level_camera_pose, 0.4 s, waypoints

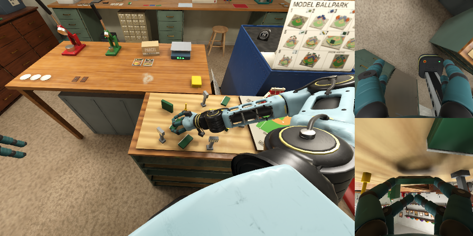R -4 529 381, -66 61 43, -55 0 -84, 68, tips 18 -40 131, 19 44 131, -19 8 126, -19 -8 125. L -480 332 113, 0 100 0, 85 0 53, 112, tips 19 66 131, 19 -66 131, -19 -66 131, -19 66 131. Base. Head -32 53. Camera 580, 0 80 61, 100 0 0
R499632345434561543445500416068t500500500i500500500m500500500r500500500 L380583278500600500585500553112t500500500i500500500m500500500r500500500 B500500500 E500500

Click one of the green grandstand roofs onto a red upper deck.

R500636345434561543445500416053t500515498i500474497m500500499
